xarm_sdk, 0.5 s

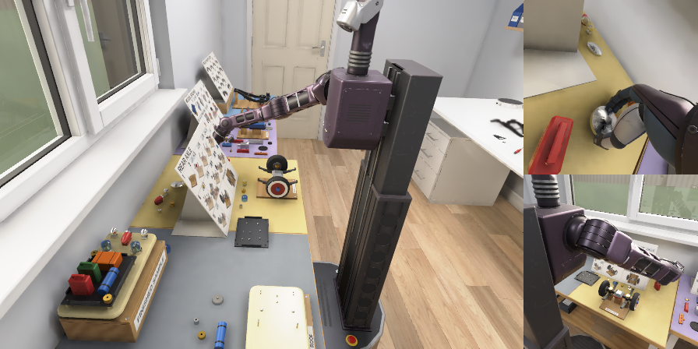R 592 -329 24, 0 0 -100, 90 43 0, 47, tips 13 9 104, 20 69 105, 5 68 105, -9 35 49, -18 34 45. Base. Camera 289 981 734, 3 -86 -50, -100 -6 3
arm.set_servo_cartesian([591.7, -329.0, 23.6, 179.9, 0.1, 115.8])
arm.set_gripper_position(497)
arm.move_thumb(13.2, 8.6, 104.4)
arm.move_index(20.3, 68.6, 105.4)
arm.move_middle(5.3, 68.1, 105.3)
arm.move_ring(-8.7, 34.9, 49.5)
arm.move_little(-18.0, 34.1, 44.8)
base.move(0.0, 0.0, 0.0)

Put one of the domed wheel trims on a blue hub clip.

arm.set_servo_cartesian([590.9, -328.6, 56.7, 179.9, 0.1, 115.8])
arm.set_gripper_position(344)
arm.move_thumb(13.1, 15.5, 104.2)
arm.move_index(20.1, 66.0, 105.2)
arm.move_middle(5.2, 63.5, 104.5)
arm.move_ring(-8.9, 35.1, 49.2)
arm.move_little(-17.8, 34.1, 44.8)
base.move(0.1, -0.1, 0.0)
